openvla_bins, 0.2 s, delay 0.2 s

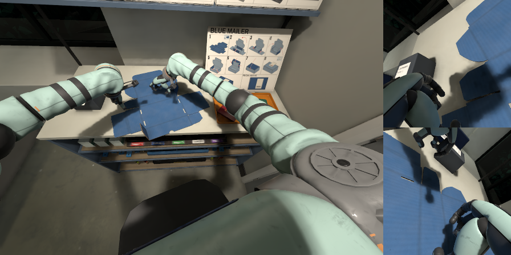R -159 -181 668, -6 51 86, -96 -26 9, 29, tips 13 11 91, 13 68 91, 5 37 63. L -327 -98 594, 2 65 76, 76 49 -43, 29, tips 13 -10 91, 13 -68 92, 5 -37 62. Base. Camera 531, 6 -51 -86

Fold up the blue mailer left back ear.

129 133 139 128 129 129 92 128 128 128 128 128 128 128 128 128 129 133 140 128 128 128 94 128 128 128 128 128 128 128 128 128 128 128 128
